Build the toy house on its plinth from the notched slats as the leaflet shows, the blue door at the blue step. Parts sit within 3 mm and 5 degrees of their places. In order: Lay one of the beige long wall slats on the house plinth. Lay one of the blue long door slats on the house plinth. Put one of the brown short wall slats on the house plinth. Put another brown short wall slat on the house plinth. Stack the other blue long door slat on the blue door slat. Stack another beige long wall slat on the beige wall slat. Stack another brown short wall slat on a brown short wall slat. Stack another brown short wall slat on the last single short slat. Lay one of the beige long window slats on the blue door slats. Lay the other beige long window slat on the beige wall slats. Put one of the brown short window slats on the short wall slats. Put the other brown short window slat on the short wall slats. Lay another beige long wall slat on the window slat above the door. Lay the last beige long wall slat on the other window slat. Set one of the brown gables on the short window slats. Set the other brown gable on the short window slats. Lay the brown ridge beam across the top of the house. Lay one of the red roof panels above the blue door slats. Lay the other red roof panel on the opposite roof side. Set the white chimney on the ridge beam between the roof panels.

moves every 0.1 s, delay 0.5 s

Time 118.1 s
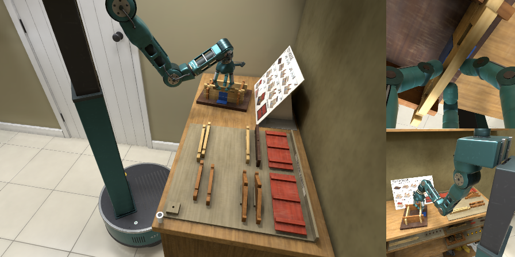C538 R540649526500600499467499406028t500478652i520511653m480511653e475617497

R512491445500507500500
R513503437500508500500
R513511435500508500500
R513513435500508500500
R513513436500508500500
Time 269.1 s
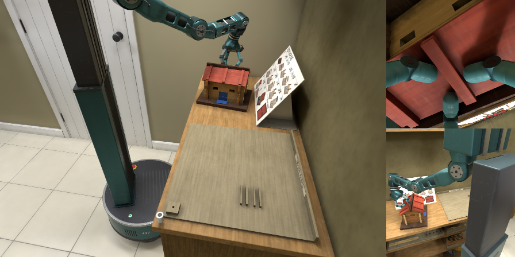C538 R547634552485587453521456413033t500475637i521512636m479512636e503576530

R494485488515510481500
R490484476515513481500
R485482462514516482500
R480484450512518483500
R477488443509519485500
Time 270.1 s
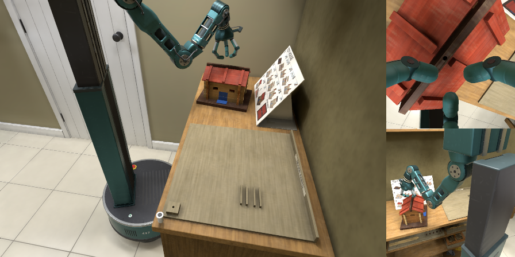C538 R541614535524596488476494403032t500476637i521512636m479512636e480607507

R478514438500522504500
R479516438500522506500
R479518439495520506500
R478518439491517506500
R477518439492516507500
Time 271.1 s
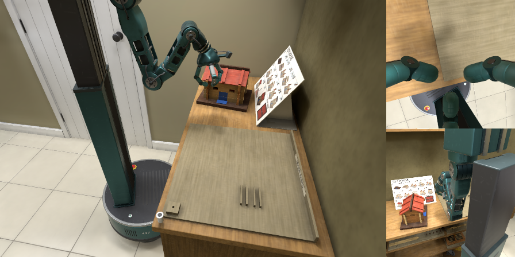C538 R518623471514593467421490439032t500476637i521512636m479512636e454618488

R477517437501520497500
R477517437500520494500
R476517437500520493500
R476517437500521493500
R477517437499521493500
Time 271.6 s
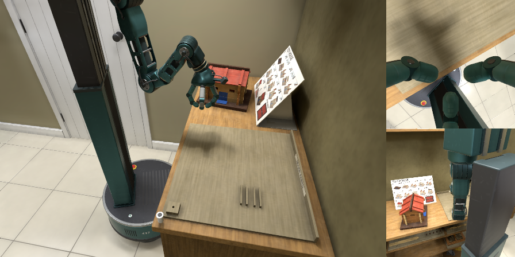C538 R506632440494595468408482465032t500476637i521512636m479512636e453617481

R477517437499521493500
R476517437500521493500
R476517437500521494500
R476517437500521494500
R476518437500520494500
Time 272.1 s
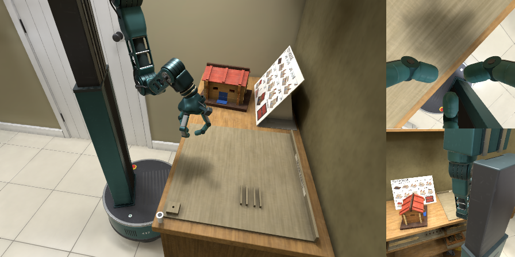C538 R494640408493596473400493500032t500476637i521512636m479512636e451616472

R476519438500520494500
R478519442500520494500
R481520449500518495500
R484519460499513497500
R489518473499509498500
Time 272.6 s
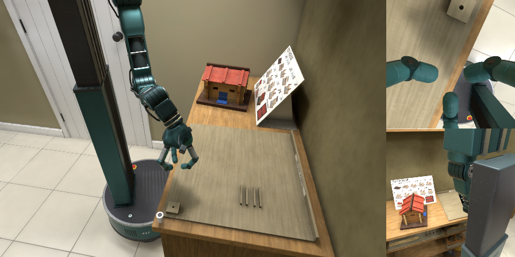C538 R483649377495597477407503536032t500476637i521512636m479512636e450610455

R494513485499505499500
R497507494
R499502499499501500500
hold
hold
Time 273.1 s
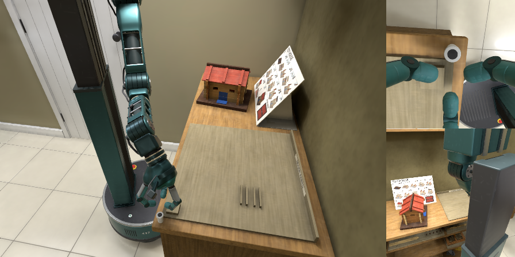C538 R473659352496598480422509561032t500476637i521512636m479512636e449599438

R503508500
R504516500
R503519500
R501517500
R500513500
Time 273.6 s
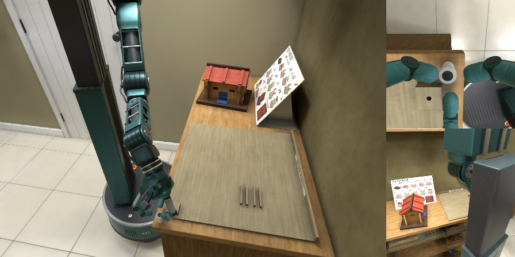C538 R472661349496598480424510564032t500476637i521512636m479512636e449598437

R500509500
R500505500
hold
hold
hold
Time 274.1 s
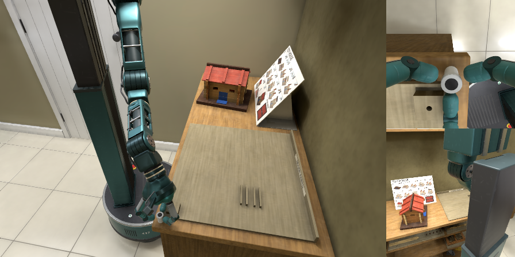C538 R473669349496598480424510564032t500476637i521512636m479512636e450596434

Rt500505500i496498500m504498500
hold
Ri496498500m504498500
Rt500504500i496498500m504498500
Ri496498500m504498500
Rt500504500i496498500m504498500
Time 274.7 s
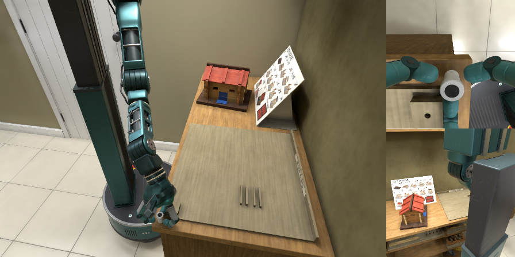C538 R473671349496598480424510564030t500477637i521512636m480512636e450595434

Rt500504500i496498500m504497500
Rt500500499i499500500m501500500
Rt500501497i497498497m503498497
Rt500504496i493496495m507496495
Rt500506496i492495494m509495493
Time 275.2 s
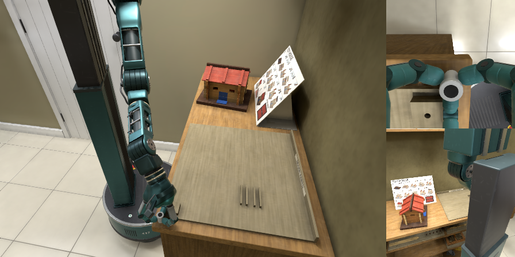C538 R473671349496598480424510564017t500484637i515509636m486508637e450595434

Rm508495494
Rt500505498
hold
hold
hold
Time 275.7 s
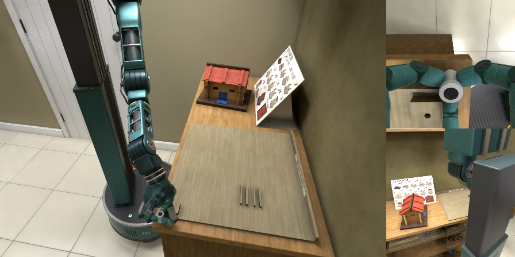C538 R473671349496598480424510564014t500485635i513508635m487508636e450595434

hold
hold
R500498500
R500496500
R500493500
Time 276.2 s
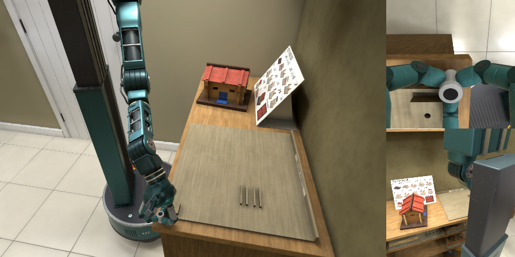C538 R473671349496598480424510564013t500485636i513508635m487507636e450595434

R500490500
R500488500
R500488501
R499491501
hold
R500499500
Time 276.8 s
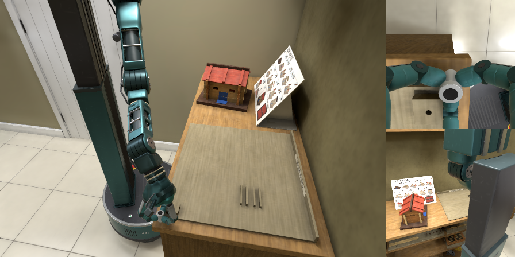C538 R473668349496598479424510564013t500485636i513508635m487507636e450596435

hold
hold
hold
R503491507500498500500
R506483516500496500500
R511478530501494501500
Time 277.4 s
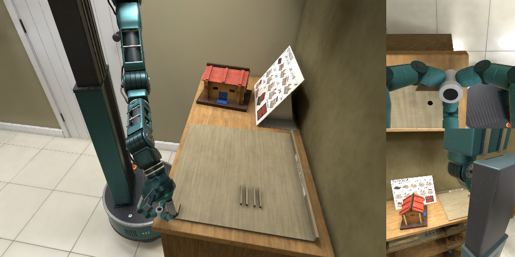C538 R473665349496598480424510564013t500485636i513508635m487507636e450597436

R516478543502491501500
R521478554502489501500
R523480559503488501500
R524482561503487502500
R524483562503487502500
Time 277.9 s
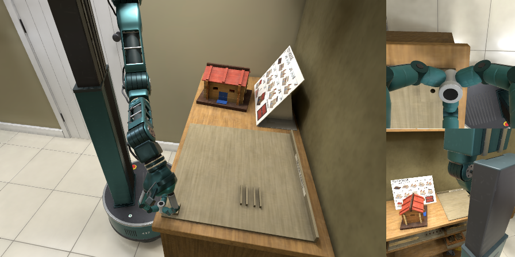C538 R476659355497598479421510560013t500485636i513508635m487507636e449602442

R524483562503487502500
R524482562503486501500
R524482562503486501500
R525483562503487501500
R525483562503487501500i494496496m508495493
